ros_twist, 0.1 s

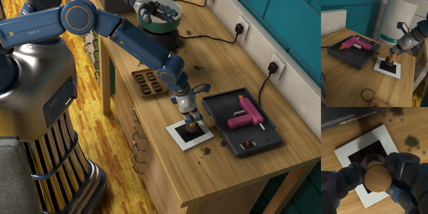R 663 104 116, 43 19 -89, 40 -92 0, 18, tips 0 -20 115, 16 20 116, -16 21 117. L 413 356 266, 92 -39 -8, -35 -89 29, 115, tips 0 72 116, 15 -71 117, -15 -71 117. Camera 807 -745 1051, -20 64 -74, 92 39 9

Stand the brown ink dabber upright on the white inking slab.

right_twist: {linear: {x: 0.008, y: 0.013, z: -0.049}, angular: {x: -0.33, y: 0.21, z: -0.09}}
right_gripper: {position: 0.003}
right_thumb: {thumb_x: 0.000, thumb_y: 0.000, thumb_z: 0.000}
right_index: {index_x: 0.000, index_y: 0.000, index_z: 0.000}
right_middle: {middle_x: 0.000, middle_y: 0.000, middle_z: 0.000}
left_twist: {linear: {x: 0.000, y: 0.000, z: 0.000}, angular: {x: 0.00, y: 0.00, z: 0.00}}
left_gripper: {position: 0.115}
left_thumb: {thumb_x: 0.000, thumb_y: 0.000, thumb_z: 0.000}
left_index: {index_x: 0.000, index_y: 0.000, index_z: 0.000}
left_middle: {middle_x: 0.000, middle_y: 0.000, middle_z: 0.000}
